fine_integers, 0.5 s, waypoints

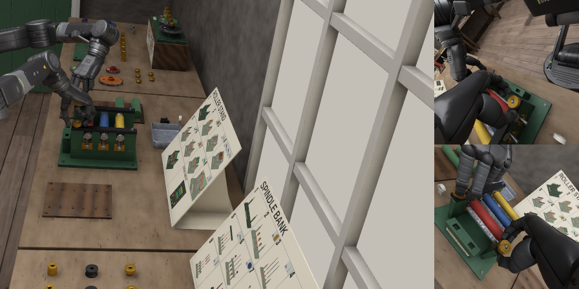R 523 -85 138, 1 -1 -100, 94 34 1, 33, tips 14 22 124, 24 70 125, 6 70 126, -10 40 66, -21 39 59. L 529 73 159, 0 -1 -100, 52 85 -1, 36, tips 15 -21 124, 24 -72 125, 7 -72 125, -10 -41 63, -21 -39 59. Base. Camera 559 -1701 918, 22 87 -45, 97 -17 15
52272,-8545,13810,17935,25644,0,3292,1422,2230,12414,2356,7014,12516,614,7030,12560,-1010,4024,6565,-2121,3868,5931,52873,7319,15870,8494,30234,-123,3599,1543,-2128,12424,2367,-7214,12516,661,-7240,12473,-954,-4052,6318,-2098,-3859,5882,0,0,0

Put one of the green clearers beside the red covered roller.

52281,-8501,13811,17933,25641,-16,3318,1386,2240,12416,2353,7025,12516,610,7000,12552,-1015,3990,6559,-2082,3883,5895,58898,13870,16473,-352,31378,58,3615,1586,-2110,12422,2368,-7249,12516,589,-7298,12475,-952,-4048,6555,-2068,-3877,5878,9,3,-1
